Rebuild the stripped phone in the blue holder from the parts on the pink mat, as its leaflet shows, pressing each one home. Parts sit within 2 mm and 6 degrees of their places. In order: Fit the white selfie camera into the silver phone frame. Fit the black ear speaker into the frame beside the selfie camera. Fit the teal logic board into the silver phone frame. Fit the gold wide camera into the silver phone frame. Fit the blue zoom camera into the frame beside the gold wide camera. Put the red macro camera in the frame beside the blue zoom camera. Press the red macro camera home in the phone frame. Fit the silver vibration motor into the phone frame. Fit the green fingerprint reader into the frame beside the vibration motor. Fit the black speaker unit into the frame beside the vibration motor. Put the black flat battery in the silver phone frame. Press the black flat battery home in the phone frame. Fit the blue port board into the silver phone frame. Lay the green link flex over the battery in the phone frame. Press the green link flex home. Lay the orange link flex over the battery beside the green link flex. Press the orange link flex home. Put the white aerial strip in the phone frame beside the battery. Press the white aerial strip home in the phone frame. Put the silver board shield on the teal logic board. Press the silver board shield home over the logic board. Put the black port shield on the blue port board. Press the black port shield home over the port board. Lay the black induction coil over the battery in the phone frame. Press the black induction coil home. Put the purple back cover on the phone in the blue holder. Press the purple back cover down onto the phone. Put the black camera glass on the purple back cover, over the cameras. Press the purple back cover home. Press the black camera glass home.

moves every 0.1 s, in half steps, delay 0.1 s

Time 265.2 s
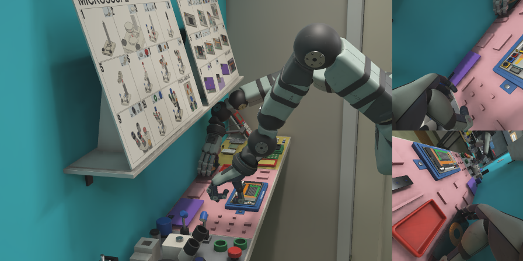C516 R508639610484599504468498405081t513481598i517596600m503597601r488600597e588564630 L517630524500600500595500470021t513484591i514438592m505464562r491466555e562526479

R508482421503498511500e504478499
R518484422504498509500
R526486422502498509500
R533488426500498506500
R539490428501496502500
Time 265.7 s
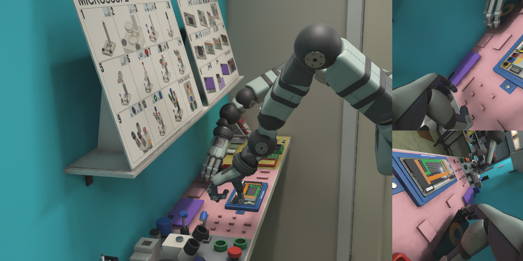C516 R513635589475597506469498405081t513481598i517596600m503597601r488600597e590557630 L517630524500600500595500470021t513484591i514438592m505464562r491466555e562526479

R546494432501496498500
R550496435499498498500
R554498441496498493500
R559500446494498490500e502496501
R561502453496498486500e501500502
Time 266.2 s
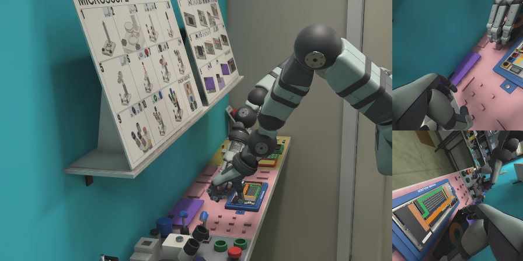C516 R524635574479598504471498404081t513481598i517596600m503597601r488600597e591553629 L517630524500600500595500470021t513484591i514438592m505464562r491466555e562526479

R557506460494498484500
R548508470494498484500
R537508481496498484500
R521504491
R509502498499500496500
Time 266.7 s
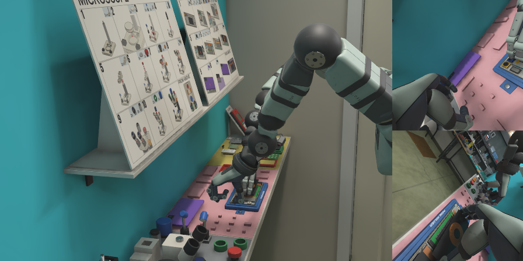C516 R537637566492600500472498404081t513481598i517596600m503597601r488600597e592553630 L517630524500600500595500470021t513484591i514438592m505464562r491466555e562526479

hold
R502498501
hold
R502500501
R504504501
R504506501
hold
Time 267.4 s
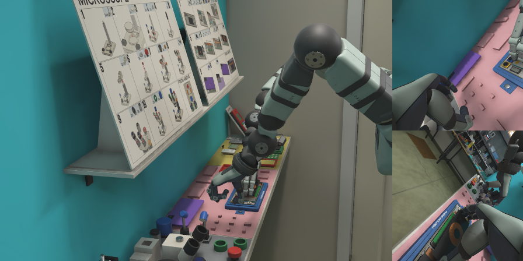C516 R537637566493600500472498404081t513481598i517596600m503597601r488600597e591553630 L517630524500600500595500470021t513484591i514438592m505464562r491466555e562526479

hold
hold
Ri500499500r500501500
Ri500500501r500499500
R502500501t500499500i500501500m500501500r500500499
Rt498499499i500501499m500501499r500501499
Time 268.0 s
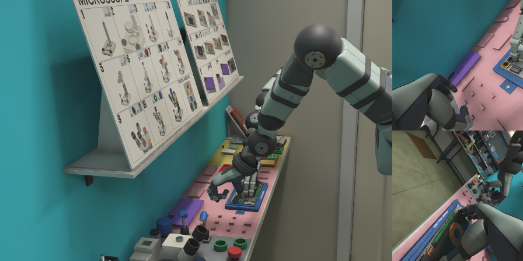C516 R537638566493600500472498404081t513481598i517597600m503597601r488600597e591553630 L517630524500600500595500470021t513484591i514438592m505464562r491466555e562526479

Rt499498499m500502499r500503499
Rt500498498i500502498m500502498r500503499
Rm500503498r500502499
Ri500503498r501500499
R502496501m500502499
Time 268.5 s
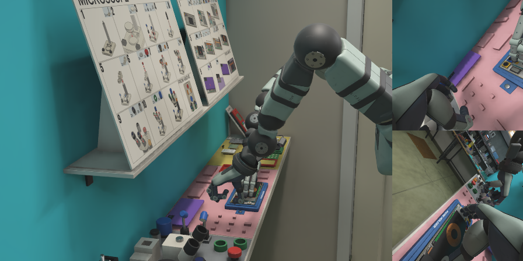C516 R537638566493600500472498404081t512479597i518599598m503600599r489603595e591553630 L517630524500600500595500470021t513484591i514438592m505464562r491466555e562526479

R502490501t500499500r501499500
R503488505
R507490512
R513494527500502500500
R518496540
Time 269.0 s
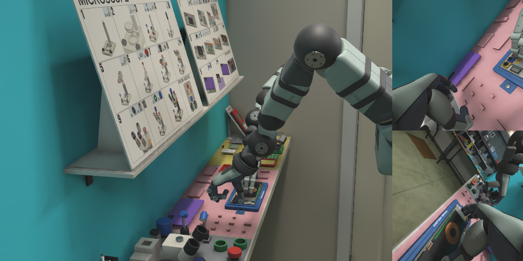C516 R538636568493600500472498404081t512478597i518601597m503601598r489602595e592552630 L517630524500600500595500470021t513484591i514438592m505464562r491466555e562526479

R519498549502502501500
R519502549
R518502540502502501500
R513504529
R508502517
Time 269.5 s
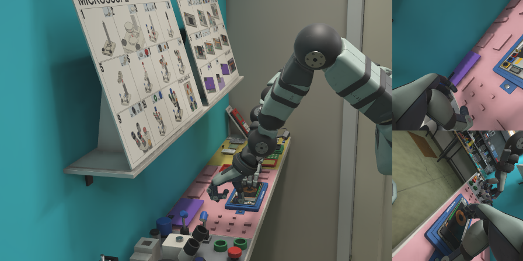C516 R542636579492600501470499405081t512478597i518601597m503601598r489602595e599551637 L517630524500600500595500470021t513484591i514438592m505464562r491466555e562526479

hold
hold
hold
R501504498
R500508500502500499500
R502512501e494514500
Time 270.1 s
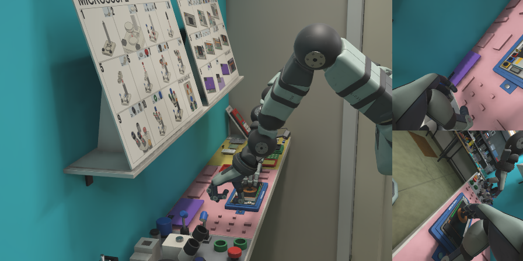C516 R542637581492600501470499405081t512478597i518601597m503601598r489602595e600551639 L517630524500600500595500470021t513484591i514438592m505464562r491466555e562526479

R502512499e495516503
R502514499e494514500
R504518501e491510495
hold
R502512499
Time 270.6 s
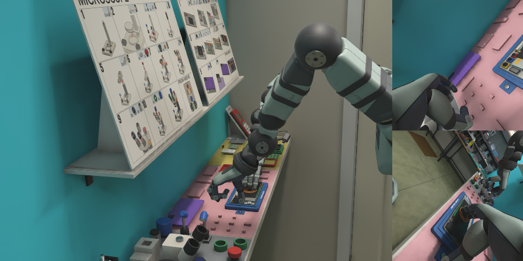C516 R542639581492600501470498405081t512478597i518601597m503602597r489602595e599553639 L517630524500600500595500470021t513484591i514438592m505464562r491466555e562526479

R502502499m500499502
R502494499m500499503
R502488499i500499501
R502486499
R502488499
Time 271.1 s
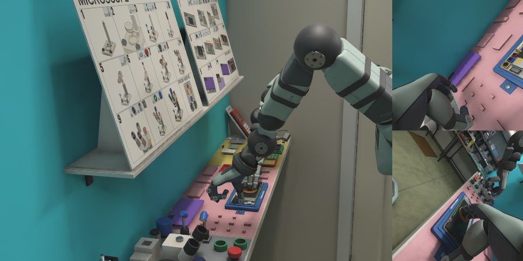C516 R542638581493600502470499405081t512478597i518601597m503601599r489602595e600552639 L517630524500600500595500470021t513484591i514438592m505464562r491466555e562526479

Rm500500499
hold
hold
hold
Lt501501503i500497504m500500504
Lt501508510i501489511m499496519
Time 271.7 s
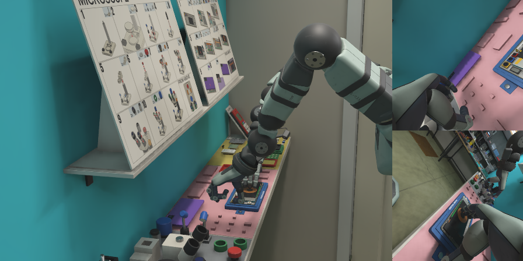C516 R542637581493600502470500405081t512478597i517600598m503601599r489602595e600551638 L517630524500600500595500470021t513484591i514437592m505464562r491466555e562526479

Lt502518513i503480513m499476537
Lt500523509i504479508m499456537
Lt499518503i505489502m500453523
Lt498510499i504494499m501470506
Lm501485500
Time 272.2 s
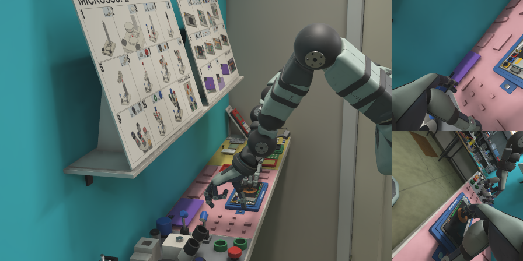C516 R542637581493600502470500405081t512478597i517600598m503601599r489602595e600551638 L517630524500600500595500470079t514508604i518414605m504420606r491466555e562526479

Lt499502500
hold
Lt500497501i500503501m500502500
R501492502500506500500 L495500505
R502482509498512499500 L486500513
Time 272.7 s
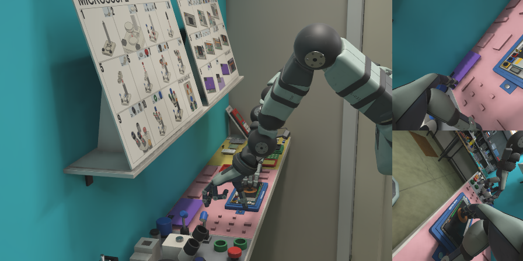C516 R542637581493600502470500405081t512478597i517600598m503601599r489602595e600551638 L517630524500600500595500470081t513509603i520412605m505412605r491466555e562526479

R502478515498522501500 L473502523
R502480521498530501500 L460504530
R504484524498534499500 L449510540
R501486525498536499500 L443514546
R501488525500536500500 L446518543
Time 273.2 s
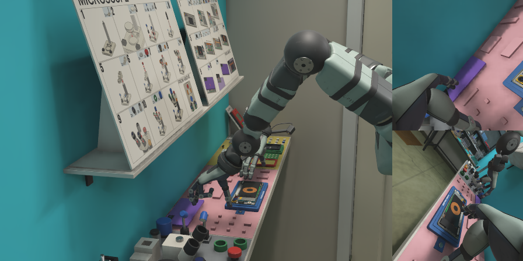C516 R543632586494600502447498415081t512478597i517600598m503601599r489602595e605549643 L506632532501600500595499470081t513507604i519414605m505414605r491466555e558529485

R504490524498536499500 L455520535500502500500
R504492522498536501500 L469520522
R502492523498536501500e517504513 L484518512
R502492523498536499500e514504510 L495512505
R504494524500534500500
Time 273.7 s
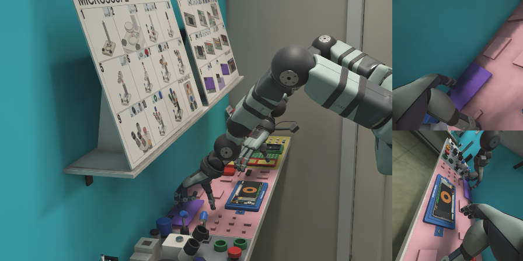C516 R543630593494600502422496437081t512478597i517600598m503601599r489602595e611548647 L497638539501600500595499469081t513507604i519414605m505414605r491466555e553537494

R504494524500534500500
R502494523498536499500
R502494523498536499500
R502496523498536499500
R502496523498534501500
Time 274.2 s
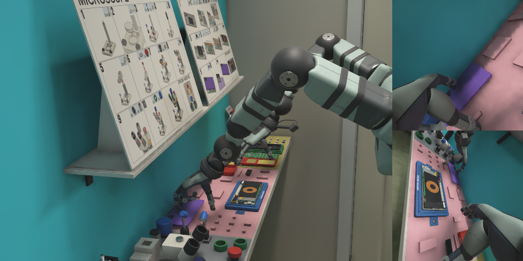C516 R543629599495600502406496466081t512478597i517600598m503601599r489602595e614547648 L497638539501600500595499469081t513507604i519414605m505414605r491466555e553538494

R502496523499534502500
R504496524500536500500
R502496521498536499500
R502498523498536499500
R504498524498536499500e486496490
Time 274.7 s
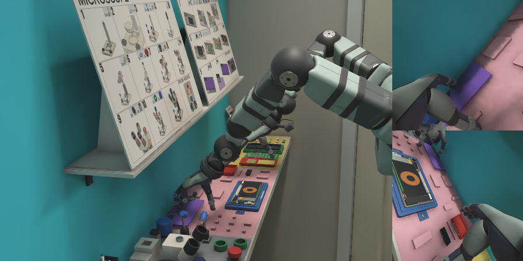C516 R543628606495600501400495501081t512478597i517600598m503601599r489602595e613544646 L497638539501600500595499469081t513507604i519414605m505414605r491466555e553538494

R504500524498534499500e484498489
R502502521500534500500e481496486
R501502519500528500500e482496484
R502502513500520500500
R502502507500512500500
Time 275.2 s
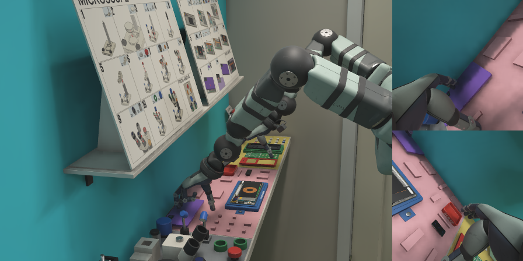C516 R543629612496600501404496527081t512478597i517600598m503601599r489602595e610543643 L497638539501600500595499469081t513507604i519414605m505414605r491466555e553538494

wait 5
L501498498
hold
hold
hold
L502504499
L502510499
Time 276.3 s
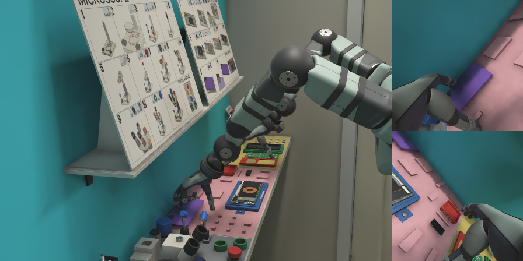C516 R543629612496600501405496530081t512478597i517600598m503601599r489602595e609543642 L497638539501600500595499469081t513507604i519414605m505414605r491466555e552538494

L502510499
L502506499
L502504499
hold
L507502498
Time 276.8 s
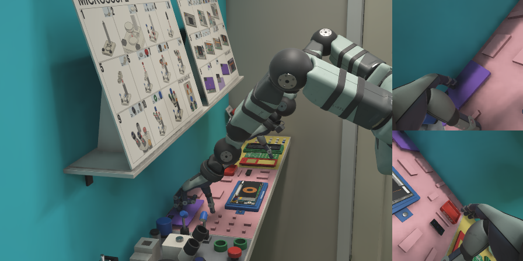C516 R543629612496600501405496530081t512478597i517600598m503601599r489602595e609543642 L497640539500600500595500469081t513507604i519414605m505414605r491466555e552539494

R501500498 L511502497
L514500494m501501501
L514500494m501502501
L514500496m501503501
L511502497m500504501
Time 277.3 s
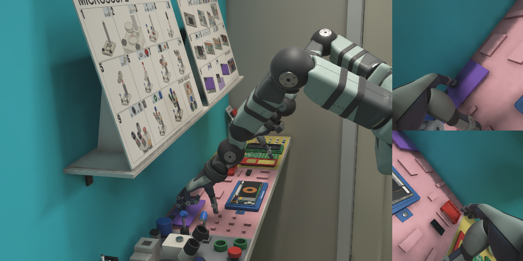C516 R543629612496600501405496530081t512478597i517600598m503601599r489602595e609543642 L499640538500600500595500469081t513507604i519414605m506411605r491466555e552538494

Lm500504501
L505500497m500504500
L503494497m500504500
L501488498m500504500
L491486502m500501500
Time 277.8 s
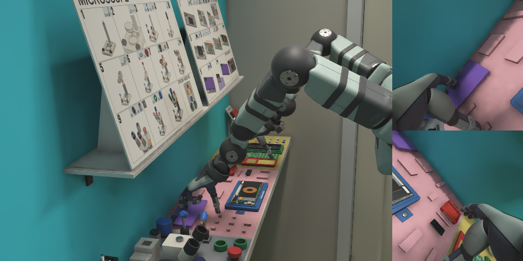C516 R543629612496600501405496530081t512478597i517600598m503601599r489602595e609543642 L500639538501600500595499469080t513507604i519414605m506415605r491466555e553537493

L482490505m500498500
L470496510
L463500512
L468502510
L477502506
